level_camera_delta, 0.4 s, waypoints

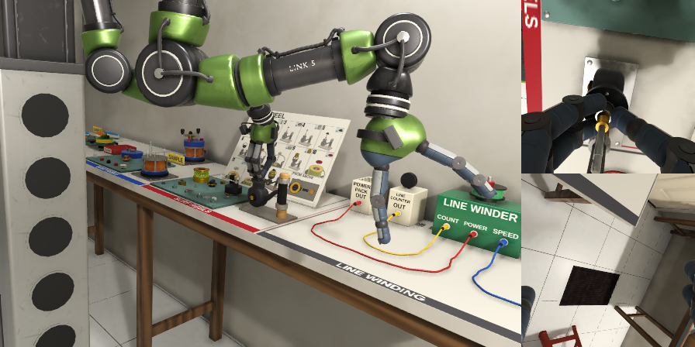R 250 154 539, 52 82 -24, 81 -56 -14, 126, tips 0 -75 146, 12 74 147, -12 74 147. L 15 236 1107, -3 100 -3, 66 5 75, 3, tips 0 10 145, 12 -10 146, -12 -10 146. Base. Camera 338, 1 21 98, 100 -7 0

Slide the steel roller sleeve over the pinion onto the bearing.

R500500500i500500500m500500500 L500501500500500500497t500498500i500502499m500503499 B500500500
